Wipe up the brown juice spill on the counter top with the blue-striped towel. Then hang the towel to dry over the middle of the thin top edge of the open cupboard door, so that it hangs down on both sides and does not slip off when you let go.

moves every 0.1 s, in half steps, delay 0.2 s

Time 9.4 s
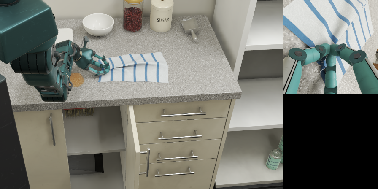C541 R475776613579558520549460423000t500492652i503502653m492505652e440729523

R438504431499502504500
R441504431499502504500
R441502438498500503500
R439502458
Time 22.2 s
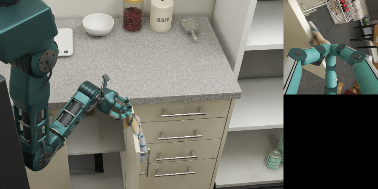C541 R499772543572565523558462428000t500492652i503502653m492505652e433742464

R448566494498502506500
R460570495499502504500
R472574495499502504500
R487576498
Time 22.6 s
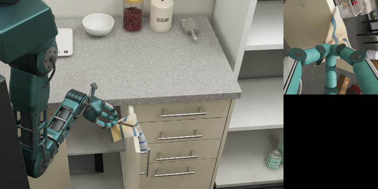C541 R487784542569569521558464427000t500492652i503502653m492505652e433741456

R500574500500500500500
R511570502501498498500
R515566503501498498500
R516556501501498498500
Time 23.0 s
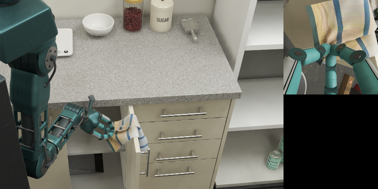C541 R485799541569569520557464426000t500492652i503502652m492505652e434741455

R513544502
R509526501
hold
R500500500
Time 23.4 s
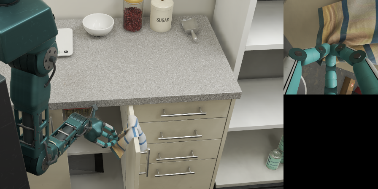C541 R488810541570569521558464427000t500492652i503502652m492505652e434742459

hold
hold
hold
hold
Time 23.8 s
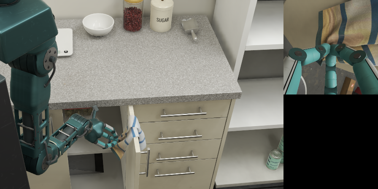C541 R489810542570569521558464427000t500492652i503502652m492505652e434742459

hold
hold
hold
hold
